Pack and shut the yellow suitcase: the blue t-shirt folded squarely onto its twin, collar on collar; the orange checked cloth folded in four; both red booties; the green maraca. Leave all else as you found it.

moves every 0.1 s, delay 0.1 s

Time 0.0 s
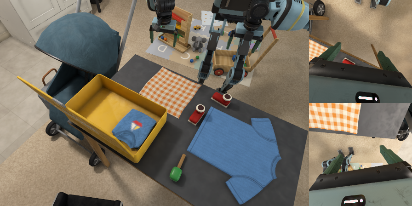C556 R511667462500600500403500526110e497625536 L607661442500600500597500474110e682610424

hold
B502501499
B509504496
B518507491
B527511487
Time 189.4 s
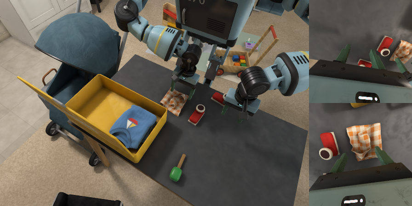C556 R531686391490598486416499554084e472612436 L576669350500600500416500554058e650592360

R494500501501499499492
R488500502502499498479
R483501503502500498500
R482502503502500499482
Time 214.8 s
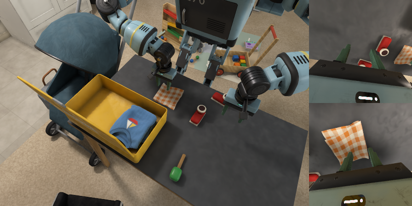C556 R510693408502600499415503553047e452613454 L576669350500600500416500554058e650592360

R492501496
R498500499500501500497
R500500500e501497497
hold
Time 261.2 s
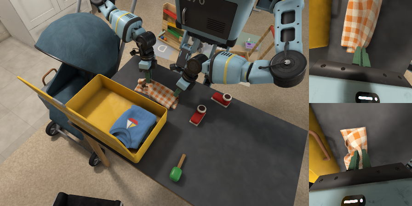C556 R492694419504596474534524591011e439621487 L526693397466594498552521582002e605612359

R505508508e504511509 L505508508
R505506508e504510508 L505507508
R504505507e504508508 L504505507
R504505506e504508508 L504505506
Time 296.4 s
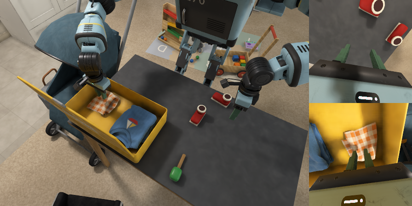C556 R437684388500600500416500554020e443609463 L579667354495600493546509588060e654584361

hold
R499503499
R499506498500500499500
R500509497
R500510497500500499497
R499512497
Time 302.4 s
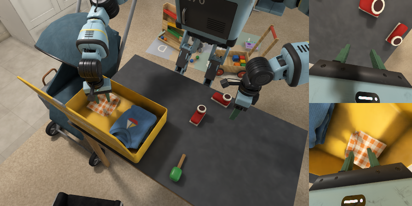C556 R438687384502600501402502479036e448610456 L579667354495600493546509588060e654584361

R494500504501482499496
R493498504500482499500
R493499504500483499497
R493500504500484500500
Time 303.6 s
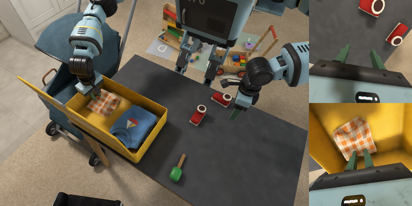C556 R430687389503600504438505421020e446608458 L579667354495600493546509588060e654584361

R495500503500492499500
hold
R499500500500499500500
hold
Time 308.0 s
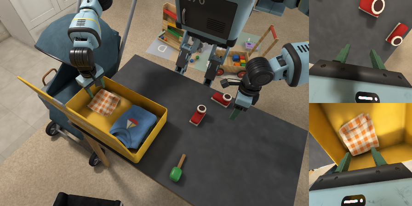C556 R432679393502600503433504426064e441605465 L579667354495600493546509588060e654584361

R516480493498511501500
R515482494498510501500
R512485495499508501500
R507492497
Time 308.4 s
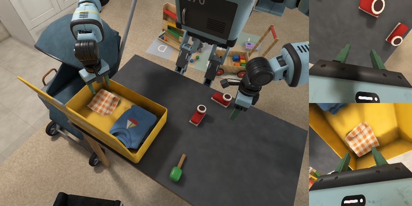C556 R439671390500600500422500438064e439601466 L579667354495600493546509588060e654584361

R503498499
hold
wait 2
B501504500
B503509500
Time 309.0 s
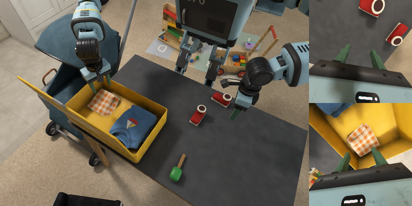C556 R440669390500600500421500439064e439600465 L579667354495600493546509588060e654584361

B504516500
B505522501
B507527501
B508530500
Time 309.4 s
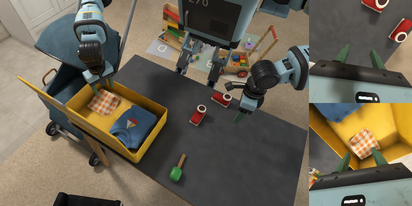C556 R444670385500600500421500439064e443600460 L583667349495600493546509588060e658584357

B509533500
B509535501
B509535501
B508533501
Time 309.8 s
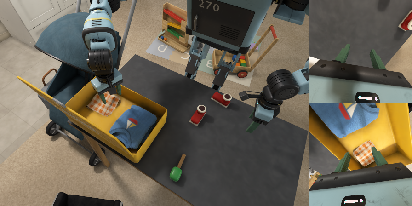C556 R455670374500600500421500439064e453600449 L594667339495600493546509588060e668584346

B508530500
B507526500
B506521500
B504515501
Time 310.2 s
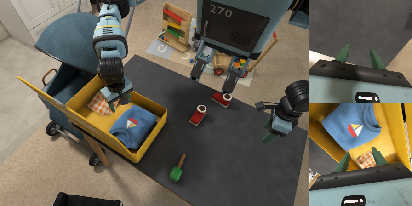C556 R464669363500600500421500439064e463600439 L603667328495600493546509588060e678584336

B502509500
hold
hold
hold
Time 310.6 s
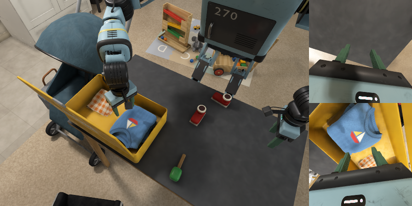C556 R468669360500600500421500439064e466600436 L607667325495600493546509588060e681584333

hold
hold
hold
hold
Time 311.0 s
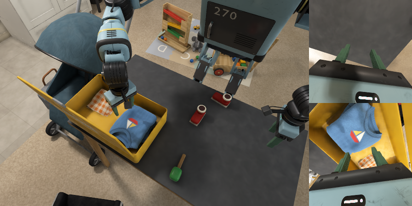C556 R467670360500600500421500439064e466600436 L606667325495600493546509588060e681584333

R507499503499500500500
R514497505498499499500
R517496506498499499500
R519496507497499499500
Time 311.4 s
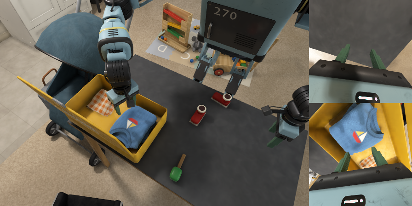C556 R470669361500600499421500438064e465600438 L606667325495600493546509588060e681584333

R522496508497499499500
R524496508497498498500
R525496509497498498500
R527496509497499498500
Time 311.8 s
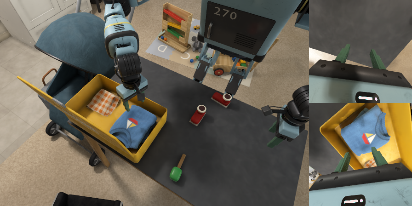C556 R480667364502600494422498437064e463600442 L606667325495600493546509588060e681584333

R529496510496499498500
R531496511496498498500
R532497511496498499500e498500505
R534498511496498498500e499500503
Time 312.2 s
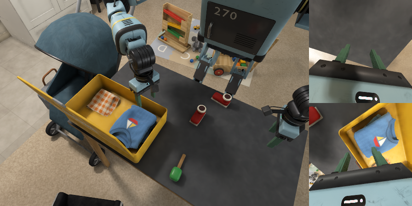C556 R492665369504599489424496435064e461601446 L606667325495600493546509588060e681584333

R537499512496498497500
R539501513497498497503
R542501514498498496500
R545501514498497496500
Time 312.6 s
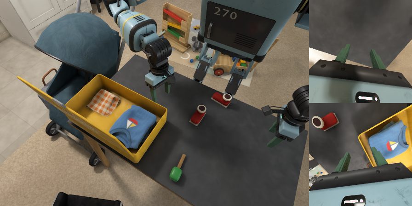C556 R508665373507598483425494434066e462603447 L606667325495600493546509588060e681584333

R548501515497497496500
R549502515497497495500
R550503515498497495500e511512486
R550503515498497495500e513512482
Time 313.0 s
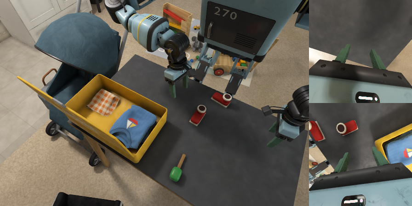C556 R529665380514597479428496431067e464608443 L607667325495600493546509588060e681584333

R549503515498497496500
R546504515498498496503
R542504513497498495500
R538505512498497495500
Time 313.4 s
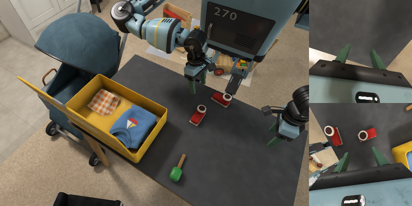C556 R550667386521595477430498428070e471614435 L607667325495600493546509588060e681584333

R533505511498497496500
R528505509498498496500
R524506508498499497500
R521508508499499498500
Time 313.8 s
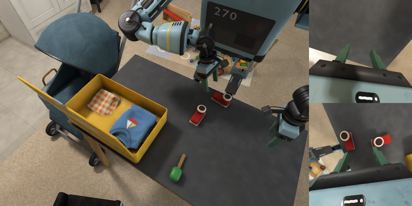C556 R565669390528593475433500426070e478622432 L607667325495600493546509588060e681584333

R519509507499499499500
R517511506499499499500
R515512505
R512512505
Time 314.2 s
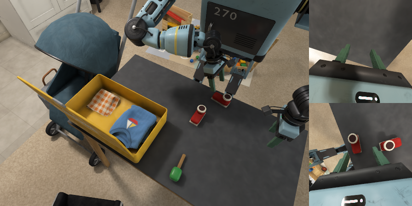C556 R573673393530592473434500425070e483628430 L607667325495600493546509588060e681584333

R511512505499500499500e507507500
R509512504
R508511503499499499500
R506511503500499499500
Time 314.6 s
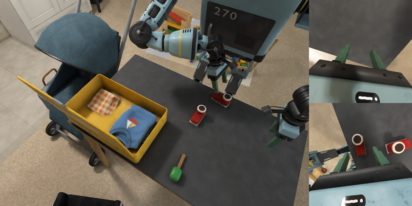C556 R578678395531591472434499425070e487631430 L606667325495600493546509588060e681584333

R505510502
R504508502
R502505501
hold
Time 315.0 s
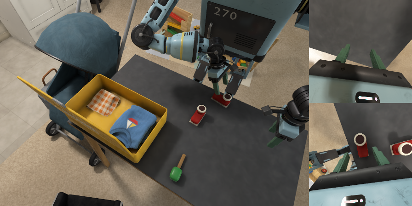C556 R581683396532591473435500424070e489634431 L606667325495600493546509588060e681584333

hold
hold
R500504498
R502508496
R503510495
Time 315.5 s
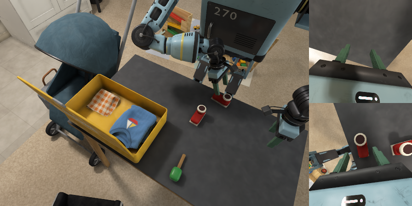C556 R581684396532591473435500424070e489634431 L606667325495600493546509588060e681584333

R503512494
R504514494
R505514494
R505514495
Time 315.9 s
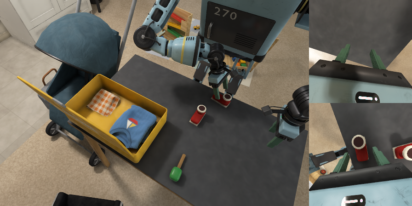C556 R582689393532591473435500424070e491636431 L606667325495600493546509588060e681584333

R505515496
R505514496499500499500
R505512496
R504510497
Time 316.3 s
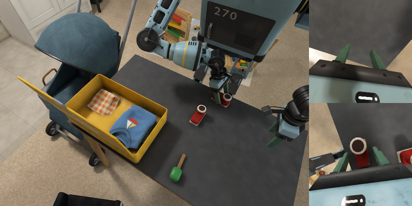C556 R584695391532591472435500424070e494639431 L607667325495600493546509588060e681584333

R503508498
R501505499
hold
R500500500
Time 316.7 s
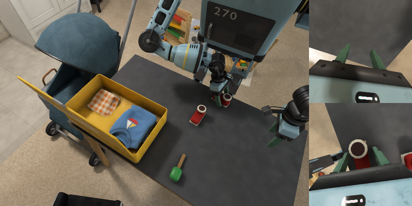C556 R585699390532590472435500424070e496640432 L607667325495600493546509588060e681584333

R500500500500500500496
hold
R500500500500500500496
hold
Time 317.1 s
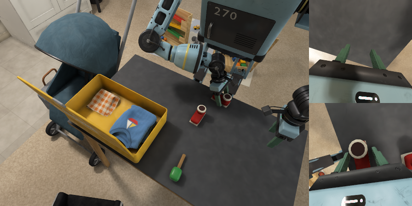C556 R586699390532590472435500424066e496640432 L606667325495600493546509588060e681584333

R500500500500500500496
hold
R500500500500500500496
hold
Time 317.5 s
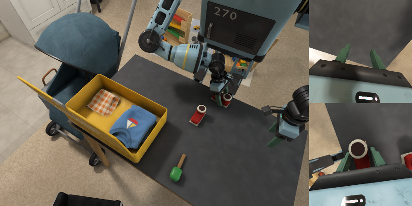C556 R585699390532590472435500424058e496640432 L606667325495600493546509588060e681584333

R500500500500500500496
hold
R500500500500500500496
hold
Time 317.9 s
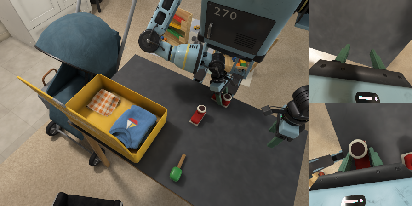C556 R585699390532590472435500424050e496640432 L606667325495600493546509588060e681584333

R500500500500500500496
hold
R500500500500500500496
hold
R500500500500500500496
